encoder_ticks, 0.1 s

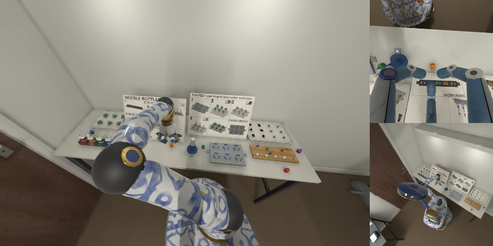R joints -78 47 -83 113 52 70 -70, 441 138 925, 0 1 -100, 70 71 1, 24, tips 0 -20 132, 18 10 133, -17 10 132. Torso joints 484. Base. Camera 18 135 1508, 67 -14 -73, -20 -98 0
1158,2585,1109,3332,2634,2842,1250,24,0,-20,132,18,10,133,-17,10,132,484,0,0,2048

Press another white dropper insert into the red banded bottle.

1173,2547,1070,3391,2595,2819,1170,24,0,-20,132,18,10,133,-17,10,132,483,0,0,2048
